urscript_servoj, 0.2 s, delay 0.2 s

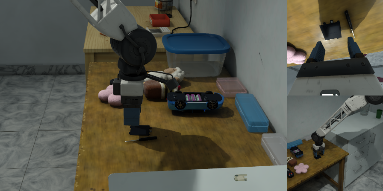R joints -63 36 23 80 0 41 24, 462 850 51, 0 0 -100, 62 -79 0, 66. Camera 1141 95 532, -60 70 -39, 76 65 1
servoj([-1.0911, 0.6260, 0.4047, 1.3972, 0.0013, 0.7154, 0.4231])
rq_move(76)

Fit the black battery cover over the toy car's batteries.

servoj([-1.0920, 0.6746, 0.4010, 1.3528, 0.0015, 0.7137, 0.4239])
